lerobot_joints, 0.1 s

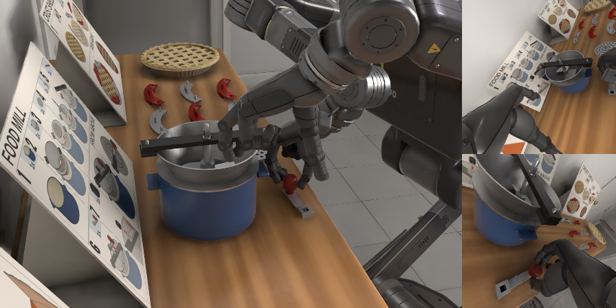R joints 118 -7 -101 97 -86 109 -22, 401 48 35, 0 0 -100, 50 -86 0, 28, tips 15 25 125, 23 70 125, 6 66 126, -10 40 66, -22 39 59. L joints 131 48 -103 73 125 -75 -29, 570 257 223, 0 0 -100, -57 82 0, 96, tips 15 12 123, 23 -102 126, 6 -106 125, -10 -40 66, -21 -40 60. Torso joints 190. Base. Camera 886 750 556, -40 -78 -49, -89 46 0
{"right_j1.pos": 117.6, "right_j2.pos": -6.7, "right_j3.pos": -101.2, "right_j4.pos": 96.6, "right_j5.pos": -85.9, "right_j6.pos": 109.5, "right_j7.pos": -21.5, "right_grip.pos": 29, "right_thumb_x.pos": 15.0, "right_thumb_y.pos": 25.3, "right_thumb_z.pos": 124.6, "right_index_x.pos": 23.3, "right_index_y.pos": 69.6, "right_index_z.pos": 125.1, "right_middle_x.pos": 6.4, "right_middle_y.pos": 66.0, "right_middle_z.pos": 125.6, "right_ring_x.pos": -9.8, "right_ring_y.pos": 40.5, "right_ring_z.pos": 65.8, "right_little_x.pos": -21.5, "right_little_y.pos": 39.2, "right_little_z.pos": 59.2, "left_j1.pos": 131.4, "left_j2.pos": 48.1, "left_j3.pos": -102.9, "left_j4.pos": 73.4, "left_j5.pos": 125.2, "left_j6.pos": -74.9, "left_j7.pos": -29.4, "left_grip.pos": 100, "left_thumb_x.pos": 15.0, "left_thumb_y.pos": 12.0, "left_thumb_z.pos": 122.9, "left_index_x.pos": 23.2, "left_index_y.pos": -101.8, "left_index_z.pos": 125.6, "left_middle_x.pos": 6.4, "left_middle_y.pos": -105.9, "left_middle_z.pos": 125.2, "left_ring_x.pos": -9.8, "left_ring_y.pos": -40.1, "left_ring_z.pos": 66.2, "left_little_x.pos": -21.1, "left_little_y.pos": -39.5, "left_little_z.pos": 59.5, "t1.pos": 190.3, "forward.pos": 0.0, "left.pos": 0.0, "turn_left.pos": 0.0}

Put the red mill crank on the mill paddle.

{"right_j1.pos": 117.5, "right_j2.pos": -6.6, "right_j3.pos": -101.3, "right_j4.pos": 96.5, "right_j5.pos": -86.0, "right_j6.pos": 109.4, "right_j7.pos": -21.6, "right_grip.pos": 20, "right_thumb_x.pos": 15.0, "right_thumb_y.pos": 30.2, "right_thumb_z.pos": 124.6, "right_index_x.pos": 23.3, "right_index_y.pos": 65.7, "right_index_z.pos": 126.1, "right_middle_x.pos": 6.4, "right_middle_y.pos": 60.0, "right_middle_z.pos": 125.6, "right_ring_x.pos": -9.8, "right_ring_y.pos": 40.0, "right_ring_z.pos": 65.2, "right_little_x.pos": -20.8, "right_little_y.pos": 39.3, "right_little_z.pos": 58.4, "left_j1.pos": 131.3, "left_j2.pos": 48.1, "left_j3.pos": -102.9, "left_j4.pos": 73.4, "left_j5.pos": 125.2, "left_j6.pos": -74.9, "left_j7.pos": -29.4, "left_grip.pos": 100, "left_thumb_x.pos": 15.0, "left_thumb_y.pos": 12.3, "left_thumb_z.pos": 123.8, "left_index_x.pos": 23.6, "left_index_y.pos": -105.9, "left_index_z.pos": 123.7, "left_middle_x.pos": 6.5, "left_middle_y.pos": -106.1, "left_middle_z.pos": 125.1, "left_ring_x.pos": -9.8, "left_ring_y.pos": -40.1, "left_ring_z.pos": 65.6, "left_little_x.pos": -20.8, "left_little_y.pos": -39.6, "left_little_z.pos": 59.7, "t1.pos": 190.3, "forward.pos": 0.0, "left.pos": 0.0, "turn_left.pos": 0.0}
